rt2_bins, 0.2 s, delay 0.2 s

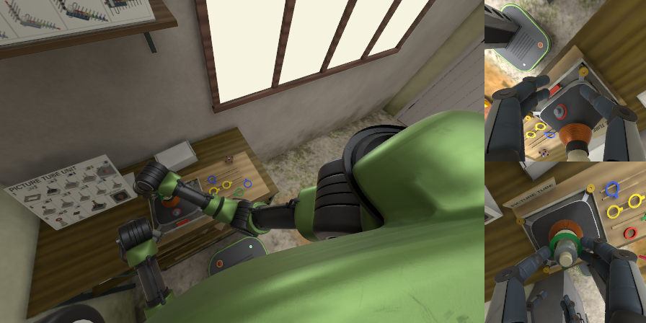R 484 178 1049, 18 -7 -98, -32 -95 2, 42, tips 0 -30 145, 12 30 146, -12 28 146. L 349 271 983, 0 -1 -100, 76 65 0, 46, tips 0 31 145, 12 -31 147, -12 -31 146. Base. Camera 94 -28 1730, 47 -23 -85, -43 -90 0

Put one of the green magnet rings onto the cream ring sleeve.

0 128 127 127 130 133 128 199 128 128 128 128 128 128 128 128 128 128 128 128 128 128 128 163 128 128 128 128 128 128 128 128 128 128 128 128
